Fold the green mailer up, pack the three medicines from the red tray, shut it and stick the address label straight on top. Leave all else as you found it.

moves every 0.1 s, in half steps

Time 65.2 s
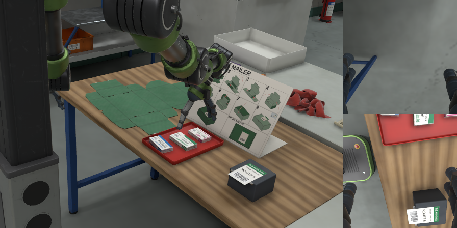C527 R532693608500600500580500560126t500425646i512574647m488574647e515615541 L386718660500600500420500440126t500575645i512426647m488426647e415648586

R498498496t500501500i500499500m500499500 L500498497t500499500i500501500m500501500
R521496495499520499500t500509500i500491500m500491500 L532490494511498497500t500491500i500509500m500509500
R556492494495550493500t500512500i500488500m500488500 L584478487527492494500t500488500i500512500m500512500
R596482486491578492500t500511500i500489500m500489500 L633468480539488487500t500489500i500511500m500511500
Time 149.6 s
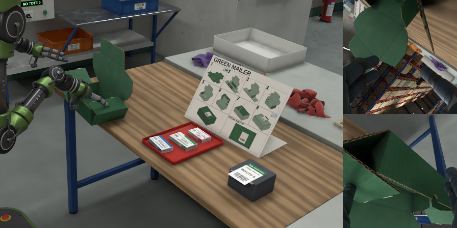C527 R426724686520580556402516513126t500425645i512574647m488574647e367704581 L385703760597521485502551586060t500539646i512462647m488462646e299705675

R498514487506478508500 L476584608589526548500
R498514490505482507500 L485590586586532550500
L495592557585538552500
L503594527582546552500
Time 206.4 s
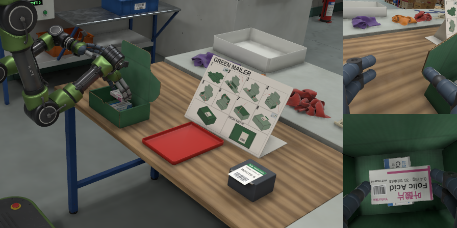C527 R456720709530592524564499423085t500450646i512552647m488552646e391704630 L431698765594531516516500401070t500544645i512457646m488457646e318704715

R496552502
hold
hold
hold
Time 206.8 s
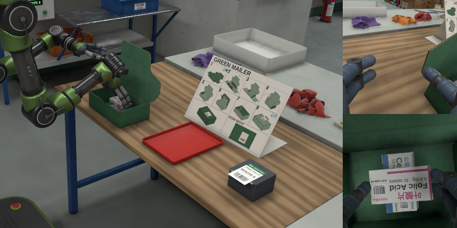C527 R456727710529593524564500423085t500450646i512552647m488552646e390704629 L431698765594531516516500401070t500544645i512457646m488457646e318704715

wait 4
R500498497
hold
hold
hold
Rt500505500i500495500m500495500 L473498543499500501500t500496500i500504500m500503500
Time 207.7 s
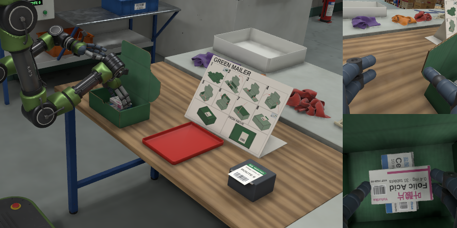C527 R456727709529593524564500423085t500450646i512552647m488552646e390704629 L431698765594531516516500401070t500544645i512457646m488457646e318704715

R500496500t500502500i500498500m500498500 L445498585t500488500i500512500m500512500
R500476497501498499500t500499500i500501500m500501500 L430498614t500488500i500512500m500512500
R505450491505496497500t500498500i500502500m500502500 L430498612499500501500t500496500i500503500m500503500
R520414469522482490500t500497500i500503500m500504500 L449498578t500485497i500511498m500511498
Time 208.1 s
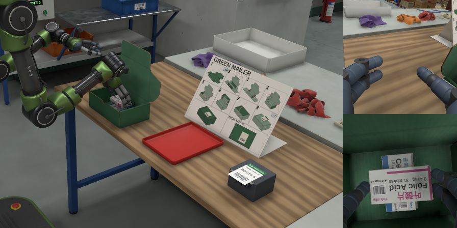C527 R456725709529592525564500423088t500448645i512553647m488553646e390704629 L423698779594532515516500401049t500534645i512467646m488467647e319703720

R538390443539470481500t500496500i500504500m500504500 L470498543t500496500i500503500m500503500
R559378419552460472500t500495500 Lt500485496i500512498m500513498
R574378405559456461500i500502500 Lt500505501i500498501m500499501
R587386400563456454500t500498500
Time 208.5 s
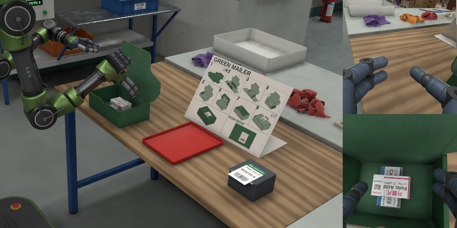C527 R464708700532580550577508437096t500443645i512556647m488557646e392704626 L419698784593532515516499401031t500523643i512475645m488475646e319703723

R598396400565458448500 L500498500i500495501m500495501
R611406406568460445500
R616418413568462448500
R589440437552472460500
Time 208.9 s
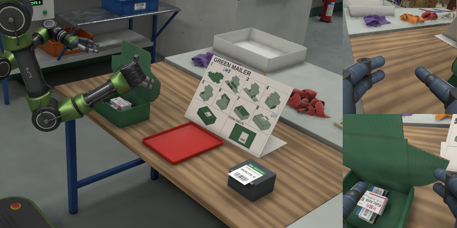C527 R480692688535548581591505458097t500443645i512556647m488557646e400703622 L419698784593532515516499401044t500531645i512470646m488471647e319703723

R554464460533484476500
hold
hold
R499494499
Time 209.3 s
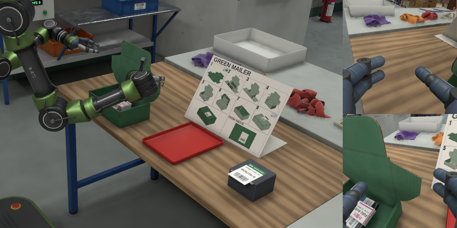C527 R487688683533532589594501465097t500443645i512556647m488557646e405701621 L420697784593532515516499401044t500531645i512470646m488470647e319703723

hold
B500499500
B496492500
B489479500
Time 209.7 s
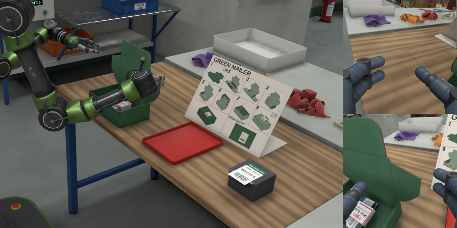C527 R487687682533533589594501465097t500443645i512556647m488557646e406701620 L420698784593532515516499401044t500531645i512470646m488470647e320703722

L500496494500500500500 B482464500
B477454500
B475450500
L501498496 B477454500
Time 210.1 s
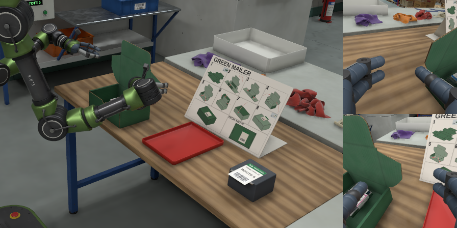C527 R492687663533532589594501465097t500443645i512556647m488557646e410701601 L424697764593532515516499401044t500531645i512470646m488470647e324703703

B482464501
B489479501
hold
hold
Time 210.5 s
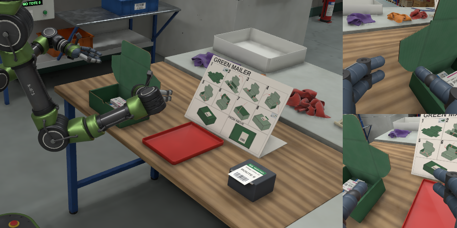C527 R495687651533532589594501465097t500443645i512556647m488557646e413701590 L427697753593532516517500401044t500531645i512470646m488470647e326703692

hold
hold
hold
hold
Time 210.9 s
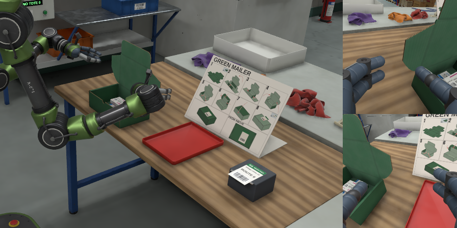C527 R494687653533532589594501465097t500443645i512556647m488557646e412701590 L426698754593532515516499401044t500531645i512470646m488470647e326703693

hold
hold
hold
hold
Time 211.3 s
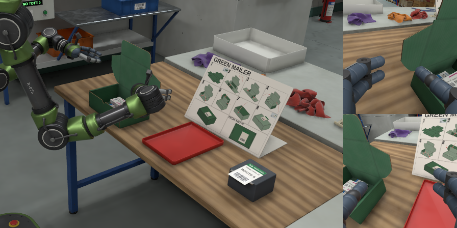C527 R494687653533532589594501465097t500443645i512556647m488557646e412701590 L426698754593532515516499401044t500531645i512470646m488470647e326703693

hold
hold
R512512535t500508500i500492500m500492500 L532498521
R524524572t500512500i500488500m500487500 L563498540
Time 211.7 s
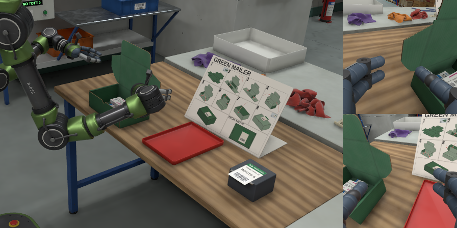C527 R494688653533532589594501465094t500444645i512555647m488555646e413701590 L427698754593532515517499401044t500531645i512470646m488470647e327702693

R534536606t500512500i500488500m500487500 L572498546
R541540620t500512500i500488500m500487500 L557500538
R541542622t500512500i500488500m500488500 L531498520
R538538617500500500500t500512500i500488500m500488500 L512496508500498500500
